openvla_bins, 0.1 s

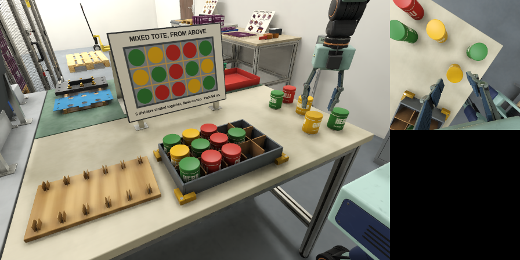R 414 -91 722, 3 85 53, 94 15 -30, 68. Base. Camera 436, -4 -85 -53

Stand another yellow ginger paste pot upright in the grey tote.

128 136 133 128 129 127 125 128 128 128
